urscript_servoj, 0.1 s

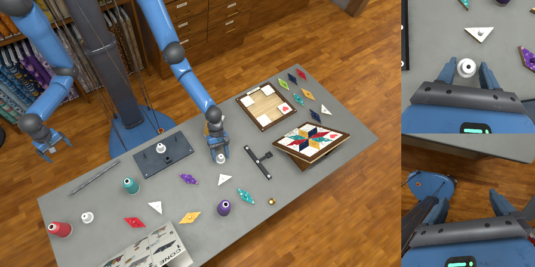R joints 38 -10 117 1 -103 122, 324 -402 982, 7 -3 -100, 34 -94 5, 94. L joints 4 30 43 18 -39 151, 719 217 912, 58 -16 -80, -26 -97 0, 54. Torso joints 845. Base. Camera 1042 -123 2005, -39 27 -88, 54 84 1
servoj([0.6667, -0.1670, 2.0399, 0.0182, -1.8006, 2.1302]) # right
rq_move(0) # right
servoj([0.0713, 0.5290, 0.7577, 0.3155, -0.6885, 2.6286]) # left
rq_move(108) # left
set_torso([0.845])
set_base([0.000, 0.000, 0.0000])

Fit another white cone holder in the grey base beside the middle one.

servoj([0.0714, 0.5322, 0.7498, 0.3169, -0.6850, 2.6266]) # left
rq_move(130) # left
set_base([0.000, 0.000, 0.0002])
